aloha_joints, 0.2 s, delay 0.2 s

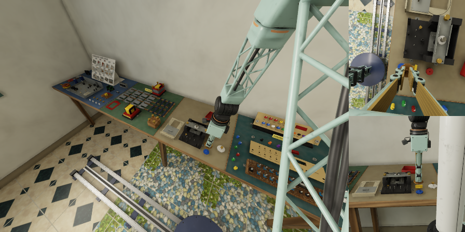R joints -25 36 134 4 10 -68, 527 239 90, 1 2 -100, 100 0 1, 13. Torso joints 151. Camera 51 248 782, 61 33 -72, 48 -88 0
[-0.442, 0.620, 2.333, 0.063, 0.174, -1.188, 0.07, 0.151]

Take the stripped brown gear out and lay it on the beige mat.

[-0.353, 0.658, 2.400, -0.026, 0.082, -1.188, 0.05, 0.151]
